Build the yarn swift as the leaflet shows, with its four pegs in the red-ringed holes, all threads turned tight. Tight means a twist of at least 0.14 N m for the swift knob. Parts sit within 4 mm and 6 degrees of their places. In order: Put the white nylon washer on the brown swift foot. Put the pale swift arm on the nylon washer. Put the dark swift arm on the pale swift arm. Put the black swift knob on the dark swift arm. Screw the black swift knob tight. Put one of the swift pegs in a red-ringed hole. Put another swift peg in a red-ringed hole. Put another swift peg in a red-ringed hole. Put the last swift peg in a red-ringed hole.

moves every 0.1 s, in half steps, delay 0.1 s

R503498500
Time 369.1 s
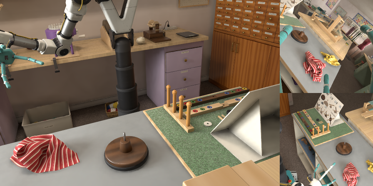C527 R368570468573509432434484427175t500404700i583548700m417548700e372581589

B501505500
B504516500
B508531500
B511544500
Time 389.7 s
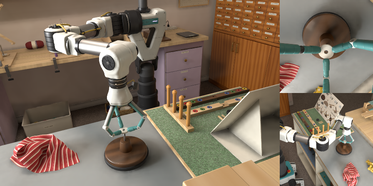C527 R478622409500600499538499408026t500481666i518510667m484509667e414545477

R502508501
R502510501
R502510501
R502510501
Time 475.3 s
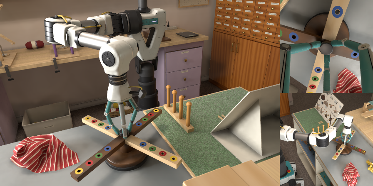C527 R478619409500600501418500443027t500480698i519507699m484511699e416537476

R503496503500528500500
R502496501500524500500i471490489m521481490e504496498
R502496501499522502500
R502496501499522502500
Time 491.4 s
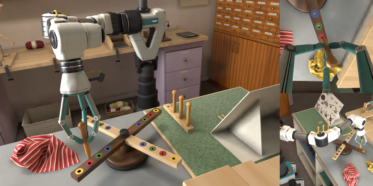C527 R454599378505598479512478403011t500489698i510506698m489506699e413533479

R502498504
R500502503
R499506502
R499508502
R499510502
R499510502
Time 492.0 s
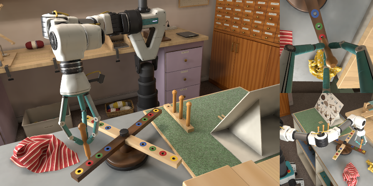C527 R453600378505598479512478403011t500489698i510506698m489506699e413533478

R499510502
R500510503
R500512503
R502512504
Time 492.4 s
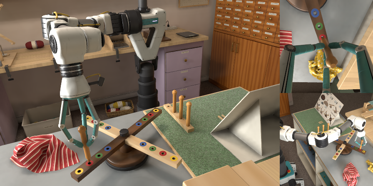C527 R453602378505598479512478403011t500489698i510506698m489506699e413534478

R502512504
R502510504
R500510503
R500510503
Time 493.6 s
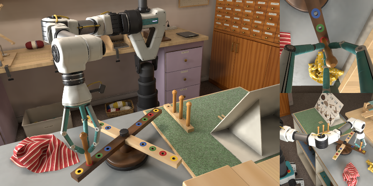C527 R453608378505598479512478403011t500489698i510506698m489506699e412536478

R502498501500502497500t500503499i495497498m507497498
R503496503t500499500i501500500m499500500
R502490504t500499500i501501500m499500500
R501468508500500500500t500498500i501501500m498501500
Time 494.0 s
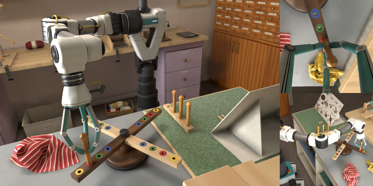C527 R453608378506598479511478403014t500487699i512507699m488507699e412537478

R499442514499498502500t500498500i501501500m498501500
R502408525t500495500i504503500m496502500
R511388540496498502500t500489500i509506500m491505500e481458520
R535408565486498504500t500484501i514508501m487508501e456468534
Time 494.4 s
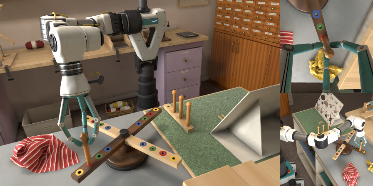C527 R454597380505597478512477403025t500481699i516510699m483510699e410533480

R557444588475496505500t500481501i516509501m484509501e432486551
R579482609464492506500t500482500i517509500m484509500
R594500625455486507500t500482500i516509500m484509500
R607508638456480506500t500487500i512506500m488507500
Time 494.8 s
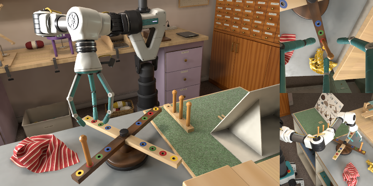C527 R463590394502592461516462409071t500458699i536521699m464521700e399532489

R616510642469476503500m493504500e458520532
R617512644484474500500e483506514
R617512638497472500500
R614514635504472501500
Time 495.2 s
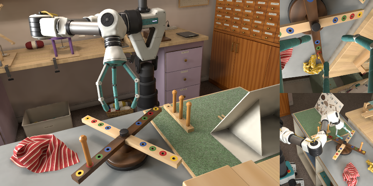C527 R479592412506586450527450418086t500450700i543524700m457525700e394534492

R614512633512470502500
R612514631517472504500e545476467
R613512630525470505500
R613514630531470507500
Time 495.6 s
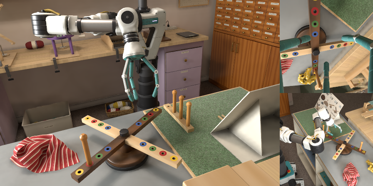C527 R497594433512589456540455420086t500450700i543524700m457525700e399532488

R613514630532470508500
R612516629531472507500e588470453
R609518626525476505500e587472458
R601520617517482501500e580480462
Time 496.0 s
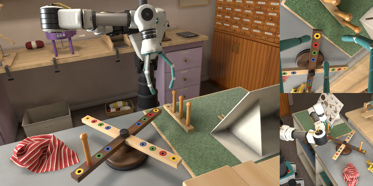C527 R518598457514596475556471422086t500450700i543524700m457525700e416525479

R587520603511486499500e572490469
R566522580e559498476
R544524554
R526520532
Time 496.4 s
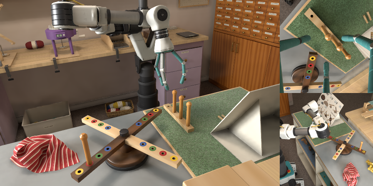C527 R529601470515597480560474424086t500450700i543524700m457525700e426523475

R512512517
hold
R503500505498500499500
hold
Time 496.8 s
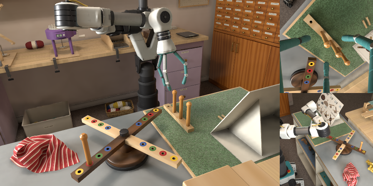C527 R531603473516597480560475424086t500450700i543524700m457525700e430524473

hold
R500498503
R503512500t500505500i495498500m504498500
R508540491t500511500i491495500m509495500
R511566486t500512500i490494500m510494500
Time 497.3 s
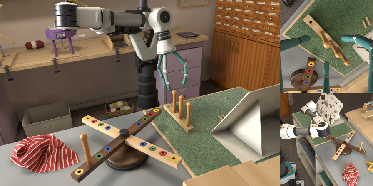C527 R531604473516597480560474425085t500451700i542524700m457525700e430524473

R511578486t500512500i490494500m510494500
R508576494t500512500i489494500m511494500e506542489
R506566499t500512500i489494500m511494500e502540491
R503554503t500512500i489494500m511494500e499532494
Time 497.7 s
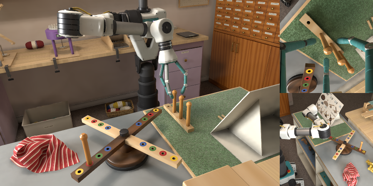C527 R532616471516597480560474424050t500469700i527516700m472516700e432532471

R502542501t500512500i489494500m511493500
R502526501t500512500i489494500m511493500
Rt500502499i498499499m503498499
Rt500509497i489494496m511494496
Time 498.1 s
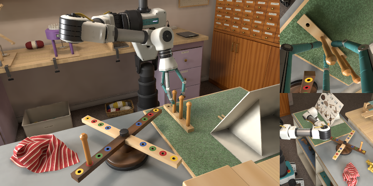C527 R533623470516597480560474425019t500485700i514508700m486508700e433535470

R500502503t500503500i497498500m504498500
Rt500507499i492495498m509495498
Rt500512496i484490493m517490493
Rt500519492i474485487m526485487
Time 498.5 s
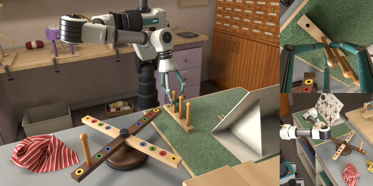C527 R533624470516596480560474425012t500488699i511507699m489506699e433536470

R502496501
R502488501
R502476501i475485488
R501456498
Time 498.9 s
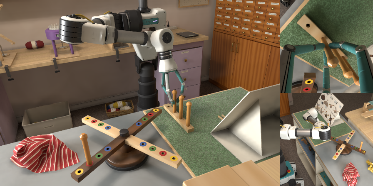C527 R532623470516597480560474424010t500490698i510507698m490506698e432535470

R498432490
R485412472500504500500
R462402445497512500500e446456528
R438406421493518496500e424464539
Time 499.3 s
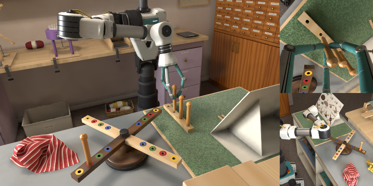C527 R531613467516596479559474424010t500490698i510507698m490506698e428529472

R424418404485524493500e412478544
R424434388478528489500
R433450374473528488500t500516494m525487488
R450462363473526488500
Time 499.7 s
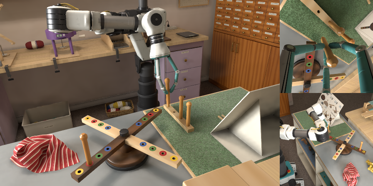C527 R520600451517594470548465419010t500490698i510507698m490506698e415527479

R466470353478524489500
R478476347487520494500e500512497
R488478342498518499500e527494486
R493480339510518503500
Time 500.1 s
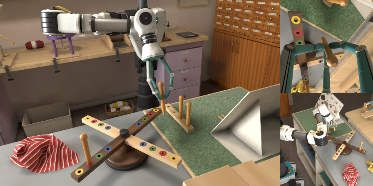C527 R515596430518589459537455418010t500490698i510507698m490506698e413529479

R497482334522518508500
R497484337529516509500
R494492347532512511500
R493502370528510507500
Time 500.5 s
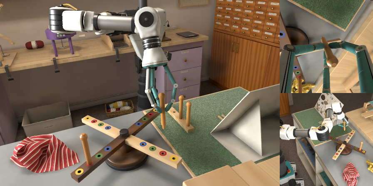C527 R513594403511594467530465411010t500490698i510507698m490506698e426527474

R492516403519506505500e608512470
R494526438510504503500i474485487m526488488
R494524469
R497518487
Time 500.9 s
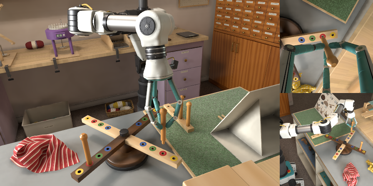C527 R512597385506598480527479406010t500490698i510507698m490506698e445529468

hold
hold
hold
hold
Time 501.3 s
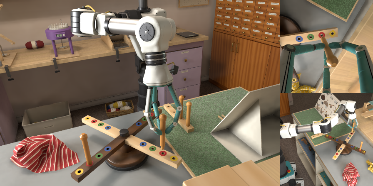C527 R511599384506598480527479406010t500490698i510507698m490506698e445529468

hold
R502500504
R501504506
R501508506
R501510506
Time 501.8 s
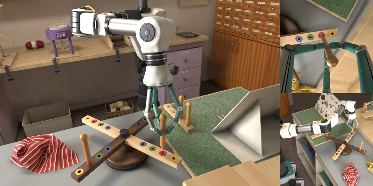C527 R511600384506598480527479406010t500490698i510507698m490506698e445530468

R502512504
R502512504t500515494i473486487
R502512504
R500512503
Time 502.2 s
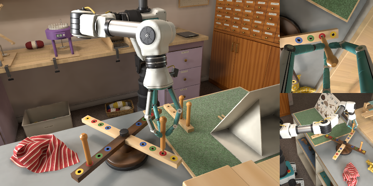C527 R511602384506598480527479406010t500490698i510507698m490506698e445531468

R500512503
R500512503
R502512504
R502510504
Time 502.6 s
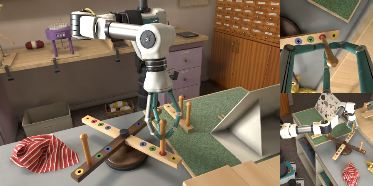C527 R511604384506598480527479406010t500490698i510507698m490506698e445532468

R502510504
R500510503
R500512503
R500512503
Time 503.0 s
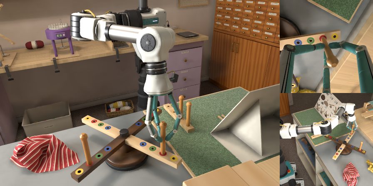C527 R511606384506598480527479406010t500490698i510507698m490506698e445533468

hold
hold
hold
R502498504
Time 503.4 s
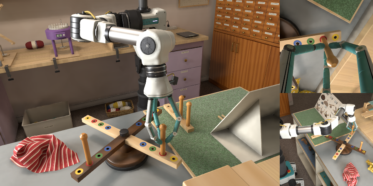C527 R511608384506598480527479406010t500490698i510507698m490506698e444534467

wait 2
Rt500508498i485492494m515493494
R502496504501502498500t500501500i498499500m502499500
Rt500499500i501500500m499500500
R502490504t500499500i501501500m499501500
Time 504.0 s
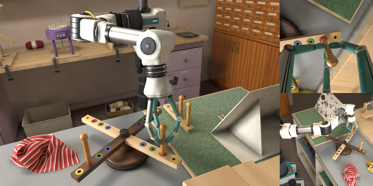C527 R511608384506598480527479406011t500489698i511507699m490506699e444534467

R499470507500500500500t500498499i501501499m499501499
R498442512499498502500t500498500i502501500m498501500
R498408524t500491500i507504500m492505500
R501388540497498500500t500485502i512506501m487507501e480446515
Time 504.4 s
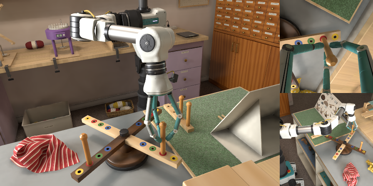C527 R511605385506598480526479406016t500486698i513508698m488508698e444533468

R514408568487496497500t500481502i516508501m484509501e444450524
R525448598477492494500t500481501i517509500m484509500
R535486625465488489500t500481500i516509500m484509500
R541508645457482486500t500485500i514508500m486508500
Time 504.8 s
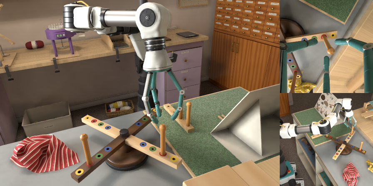C527 R513591393507596474528473408055t500466700i529517700m471517700e436525471

R549518660460476485500
R557520669470472489500e433518525
R560522669488470495500
R561524665507470504500
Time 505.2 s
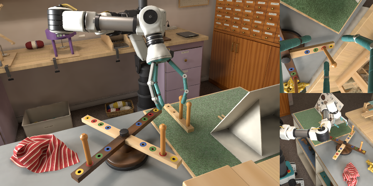C527 R521593418519587455536451421086t500451700i543525700m458525700e420527476

R560524656522472511500
R558524649534474518500e555472483
R554526635536478519500
R547526619530482517500
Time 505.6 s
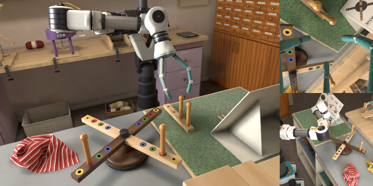C527 R529597440520591464549459423086t500451700i543525700m457525700e424526475

R534528593520488511500
R522528562512494505500
R512524536506498502500
hold
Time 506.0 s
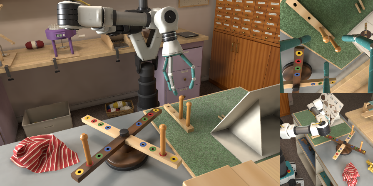C527 R535602457516596478557473423086t500451700i543525700m457525700e433523472

hold
hold
hold
hold
hold
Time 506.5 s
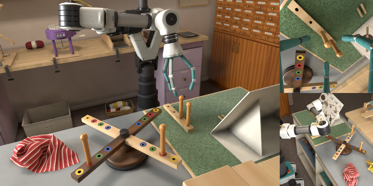C527 R536604459516597479557474422086t500451700i543525700m457525700e434524472

hold
R502500501
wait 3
R507528495t500502500i498499500m502499500
R512556489t500508500i493496500m507496500
R513576487t500512500i490494500m510494500e511542486
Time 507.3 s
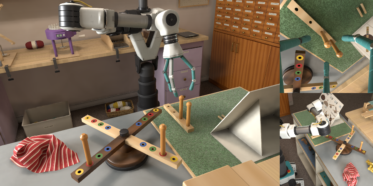C527 R536606458515597479557474422084t500452700i542524700m458525700e435526471

R510576490t500512500i490494500m510494500e509542489
R505568497t500512500i490494500m510494500e508538491
R504558501t500513500i489494500m510494500e502530494
R502548501t500513500i489494500m510494500
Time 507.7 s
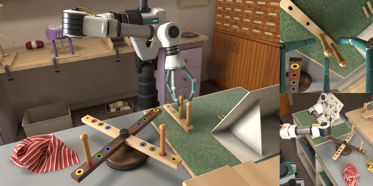C527 R538617457515597479557474422058t500466700i531518700m469518700e437531470

R503532503t500513500i489494500m511494500
Rt500513500i489494500m511494500
R500510503t500506500i489494500m511494500
Rt500505500i495497500m505497500
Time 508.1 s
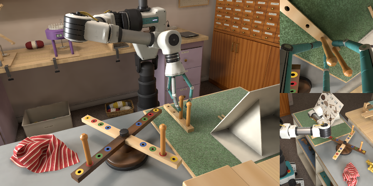C527 R538623457515597479557474422026t500483700i518510700m482511700e437534469

Ri496497500m504497500
Rt500508497i494496497m506496497
Rt500513495i485491494m515491494
R502496501t500515494i482490492m517490492
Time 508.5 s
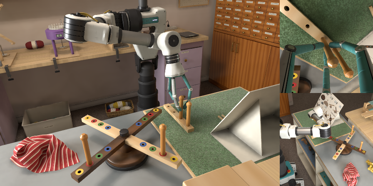C527 R538624456515597479557474422012t500488699i511506699m489507699e437534469

R502492501
R502480501m517490492
R500464503t500514495i481489491m518489492
R493438502498500499500t500515495i480488491m519489492
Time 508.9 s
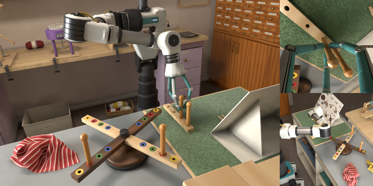C527 R538623456515597479557474422011t500490698i511507699m489507699e437534469

R480414499497502497500m520489491
R450398492493508496500i480488491
R413396486491516495500e401458545
R383406479491524495500
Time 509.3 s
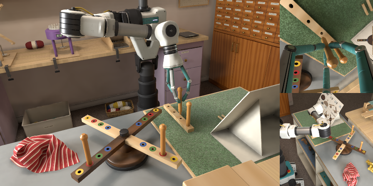C527 R533610455517596477555471422010t500490698i510507699m490507699e428527473

R361424474494530498500
R351442470499532502500t500514495i481489491m519490492
R345456468502534504500
R343466467503534505500e390518573
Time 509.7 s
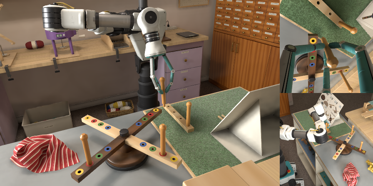C527 R511598450514595471542468415010t500490698i510507699m490507699e408527483

R341472467502534504500e397524578
R341478467499534504500e398532582
R339482468499534504500e406540583
R339488466503534503500e418544580
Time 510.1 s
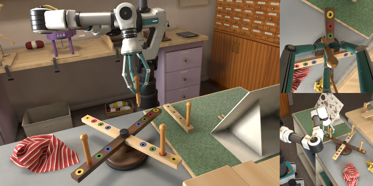C527 R485594444507595470526469408010t500490698i510507699m490507699e391531496

R340490464509532502500e425544578
R347498465514528501500e441538568
R361506468516520500500i480489491m520490491
R388520475513514500500
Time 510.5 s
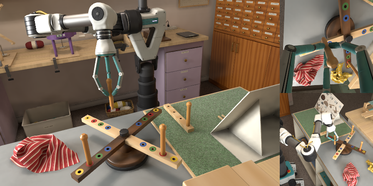C527 R460593438502597474510474404010t500490698i510507699m490507699e381537507

R419530482510508500500
R452530492
R478524498
R493514502
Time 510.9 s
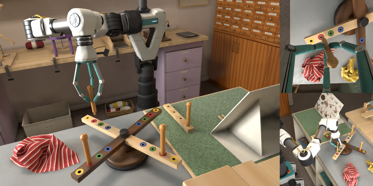C527 R447598435502598480506480402010t500490698i510507699m490507699e378541511

R499506502
hold
hold
hold
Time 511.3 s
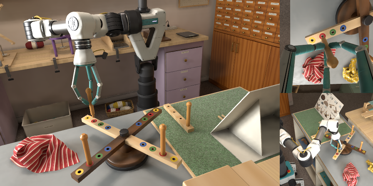C527 R446599435501598480506480402010t500490698i510507699m490507699e378541511

hold
R503500503
R502504501
R502508501
R500510503
R500510503
